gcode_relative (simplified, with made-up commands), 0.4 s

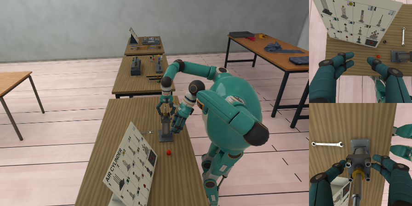R 409 66 185, 2 0 -100, -98 -20 -2, 62, tips 0 -43 146, 12 37 147, -12 37 146. L 332 421 336, 42 8 -91, 16 -99 -1, 30, tips 0 24 146, 12 -23 147, -12 -23 147. Base. Camera 286 1203 940, 15 -85 -51, -99 -15 -3

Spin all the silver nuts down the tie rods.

T1 G91 G1 X13.3 Y5.8 Z2.5 A0.0 B0.0 C0.0 S57.9
T2 G91 G1 X0.0 Y0.0 Z0.0 A0.0 B0.0 C0.0 S30.0
